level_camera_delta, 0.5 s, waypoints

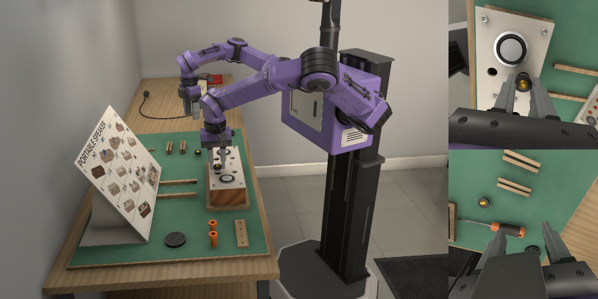R -154 579 1480, 0 100 0, -54 0 84, 61. L -47 611 1107, 0 100 0, -100 0 -6, 26. Base. Camera 732, -2 45 89, 100 4 0

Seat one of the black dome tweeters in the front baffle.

R500500500 L500508500500500500494 B500500500
